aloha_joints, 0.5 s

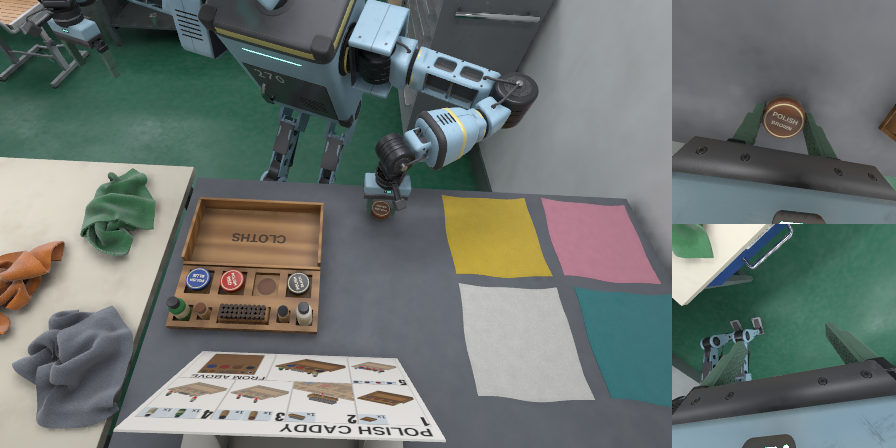R joints -56 83 111 124 104 -110 30, 323 -468 204, 0 0 -100, 0 -100 0, 110. L joints 100 91 -81 137 81 -82 68, 327 387 29, 1 1 -100, 36 -93 0, 53. Torso joints 358. Base. Camera 879 449 770, -52 -18 -84, -38 92 4
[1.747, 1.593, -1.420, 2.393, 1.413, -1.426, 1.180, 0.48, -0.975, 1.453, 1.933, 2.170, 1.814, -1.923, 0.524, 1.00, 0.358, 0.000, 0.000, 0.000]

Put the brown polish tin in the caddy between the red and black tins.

[1.880, 1.493, -1.320, 2.347, 1.568, -1.604, 1.218, 0.41, -0.977, 1.453, 1.931, 2.169, 1.812, -1.920, 0.523, 1.00, 0.359, 0.000, 0.000, 0.000]
